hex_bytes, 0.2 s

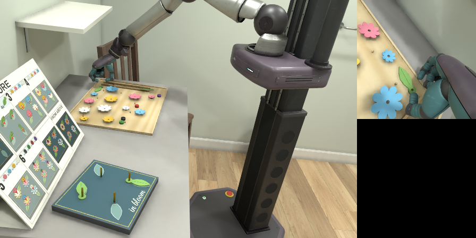R -291 574 1341, 0 100 -1, -95 0 -32, 17, tips 17 24 107, 17 69 108, 6 44 74, -10 41 66, -21 39 60. Base. Camera 1429, 5 48 88, 99 -11 0

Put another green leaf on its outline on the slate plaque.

7D880B81A7ED7FD80AD29800800800800800800800800800800800800800800800800800800
